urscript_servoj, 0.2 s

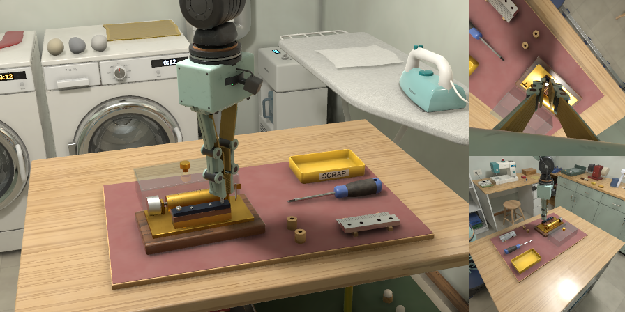R joints 41 36 109 0 35 -171, 583 -475 116, 0 0 -100, 77 64 0, 9. Torso joints 145. Camera 755 580 652, -17 -90 -41, -98 20 -3
servoj([0.7086, 0.6299, 1.8943, -0.0025, 0.6152, -2.9767])
rq_move(242)
set_torso([0.145])

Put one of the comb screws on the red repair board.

servoj([0.7093, 0.5989, 1.8868, -0.0025, 0.6538, -2.9425])
rq_move(254)
